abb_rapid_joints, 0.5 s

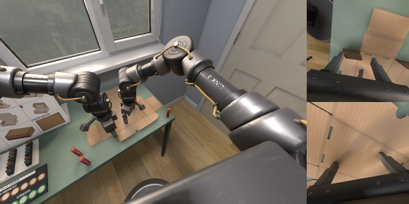R joints 97 0 -122 81 -53 9 116, 558 -16 816, 7 11 -99, -84 54 0, 109. L joints 102 11 -112 110 -67 4 114, 451 86 869, 0 0 -100, 96 29 0, 72. Torso joints 690. Base. Camera 121 -26 1385, 64 -21 -74, -32 -95 0
T_ROB_R: MoveAbsJ [97.0,0.2,-121.9,80.8,-52.8,8.8,115.9], vmax, fine, tool0;
T_ROB_R: g_MoveTo 109.3;
T_ROB_L: MoveAbsJ [101.8,11.2,-112.4,110.4,-67.0,4.3,114.4], vmax, fine, tool0;
T_ROB_L: g_MoveTo 72.4;
Set_torso [690.2];
Set_base [0.0,0.0,0.0];

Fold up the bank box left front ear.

T_ROB_R: MoveAbsJ [95.6,-0.3,-122.6,79.4,-52.1,8.6,115.1], vmax, fine, tool0;
T_ROB_R: g_MoveTo 110.0;
T_ROB_L: MoveAbsJ [101.9,12.3,-114.4,95.7,-66.9,9.7,99.6], vmax, fine, tool0;
T_ROB_L: g_MoveTo 71.7;
Set_torso [688.9];
